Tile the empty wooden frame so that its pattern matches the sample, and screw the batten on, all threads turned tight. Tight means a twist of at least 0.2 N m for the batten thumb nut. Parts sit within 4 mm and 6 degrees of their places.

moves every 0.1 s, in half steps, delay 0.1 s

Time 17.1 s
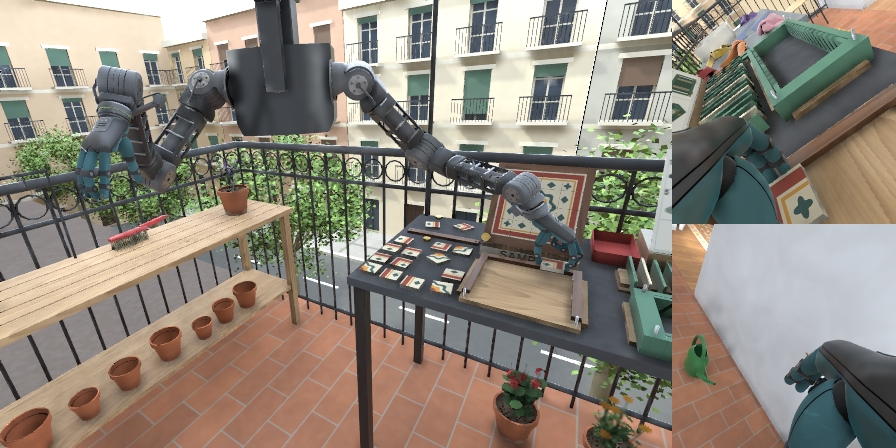C522 R387542423500600500492500400096t515488623i521606624m504606625r487607622e359553508 L646621458500600500417500555050t515485624i523420625m506420625r490457556e576556545

L503534499
L505524503501498498500
L507514508
L504510509500500500500
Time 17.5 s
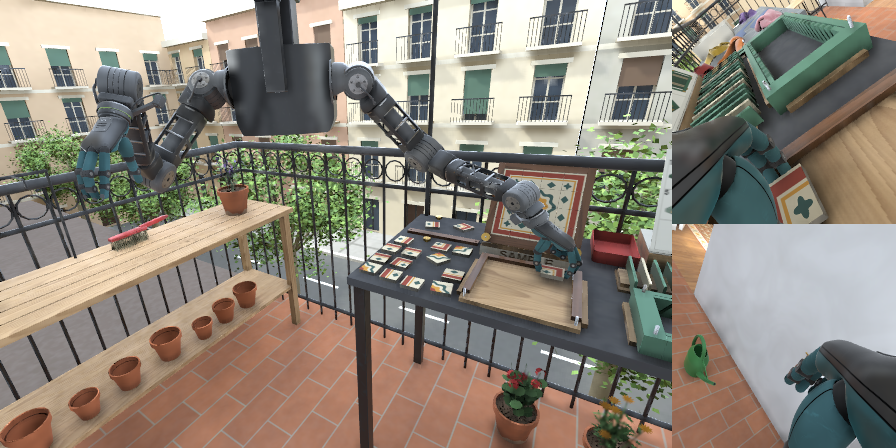C522 R387542423500600500492500400096t515488623i521606624m504606625r487607622e359553508 L647627458501600501416500555050t515485624i523420625m506420625r490457556e575557543

L502506505
L503506504t500486498i500507499m500507498
L501502503499500497500t500495500i500502500m500502500
L497498501495500493500t500501500i500499500m500499500
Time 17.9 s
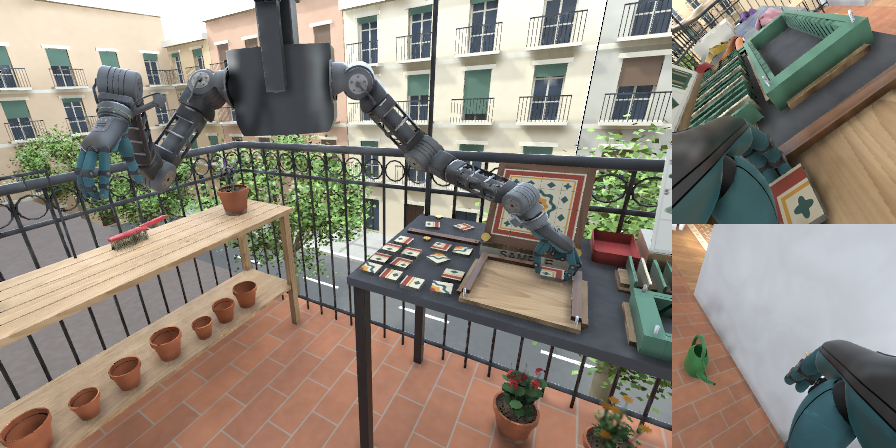C522 R387542423500600500492500400096t515488623i521606624m504606625r487607622e359553508 L647629458501600500417501555051t516486624i524420625m506420625r490457556e575557543

L494492499485498481500t500503500i500497500m500497500
L493488496478498470500t500504500i500495500m500495500
L506490489483500477500t499506500i500495500m500495500r500502504
L522496485t499504500i500498500m500498500r500503506
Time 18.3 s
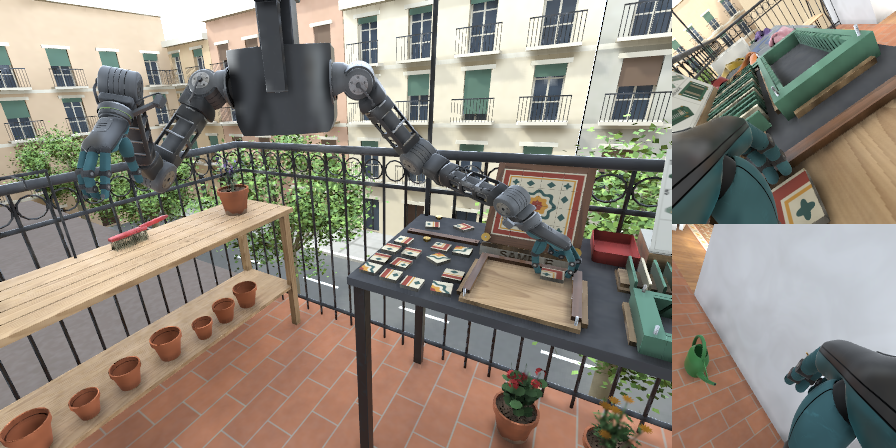C522 R387542423500600500492500400096t515488623i521606624m504606625r487607622e359553508 L646627458516598490418518554059t516489625i524416625m506416625r490457556e569561548

L533496481r500502508
L526498485t500499500
L513500493r500500504
hold
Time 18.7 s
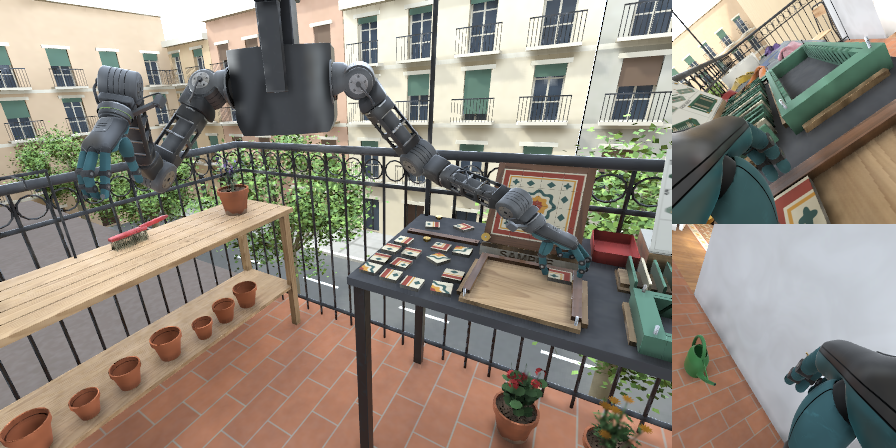C522 R387542423500600500492500400096t515488623i521606624m504606625r487607622e359553508 L652627455517598489418520554063t515493624i524414625m506414625r490460564e571560543

hold
hold
L494496503t500498500
L487488507
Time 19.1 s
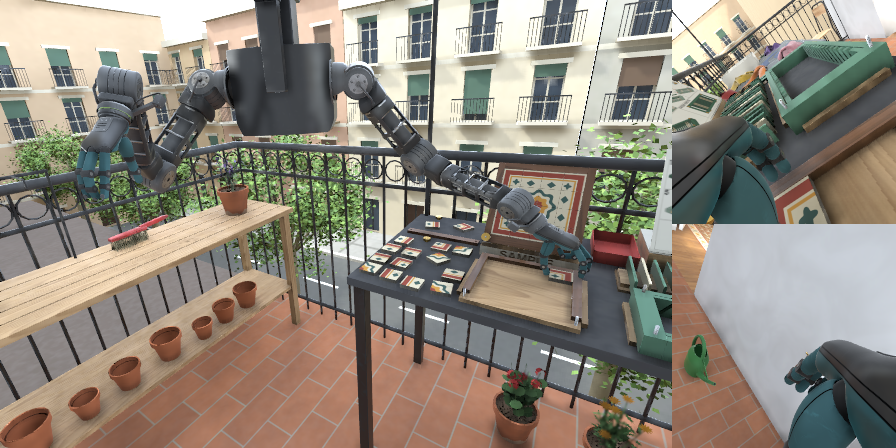C522 R387542423500600500492500400096t515488623i521606624m504606625r487607622e359553508 L652626455517598489418520554063t515492624i524414625m506414625r490460566e571560543

L479474514
L469464520503500504500
L443472535505500507500t500501500
L415486548508500511500
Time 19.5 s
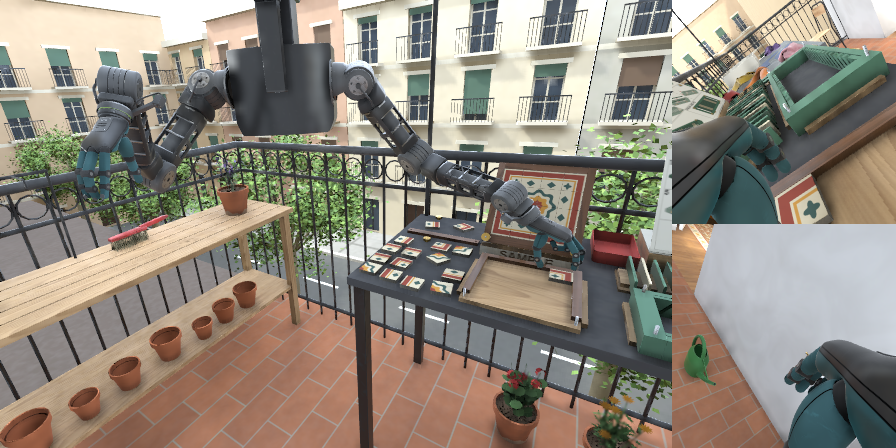C522 R387542423500600500492500400096t515488623i521606624m504606625r487607622e359553508 L645620459515598490418518554062t515491624i524414625m506414625r490460566e569561552

L394500566509500516500
L387502571511500517500
L388502578511500517500
L388502578510500515500e449492586
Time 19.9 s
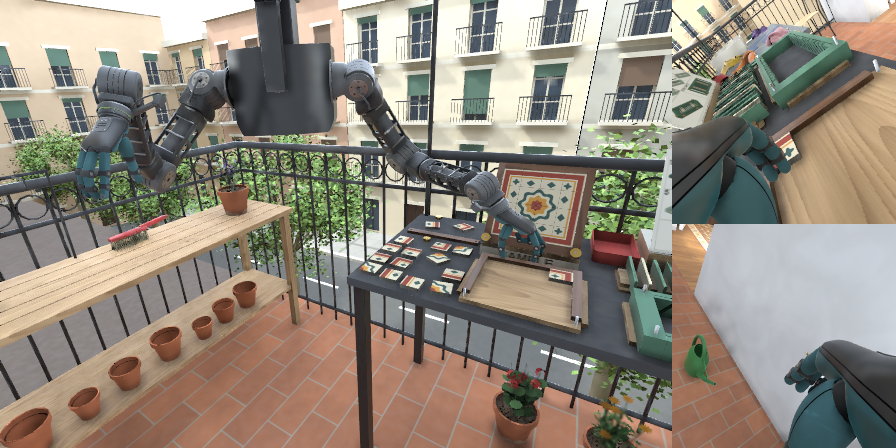C522 R387542423500600500492500400096t515488623i521606624m504606625r487607622e359553508 L622620473505600497416505554063t515492624i524414625m506414625r490460566e559562569

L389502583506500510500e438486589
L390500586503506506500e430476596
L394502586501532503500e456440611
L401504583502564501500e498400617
